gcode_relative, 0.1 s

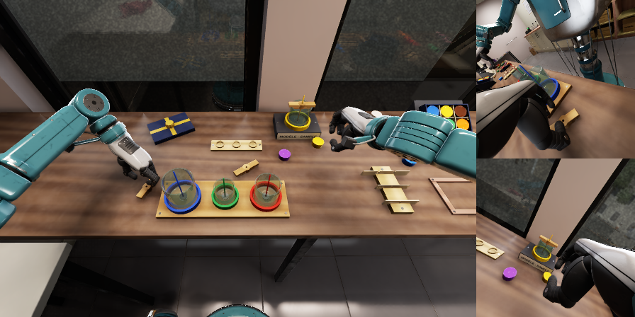R 526 -241 988, 25 21 -95, 97 -11 23, 9, tips 18 30 107, 18 63 108, 6 44 74. L 456 260 890, -12 6 -99, 37 93 1, 19, tips 17 -23 106, 17 -70 108, 6 -44 74. Base. Head 0 51. Camera 132 0 1393, 63 0 -78, 0 -100 0

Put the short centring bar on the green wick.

T2 G91 G1 X-0.3 Y0.2 Z-1.5 A0.0 B0.0 C0.0 S18.8
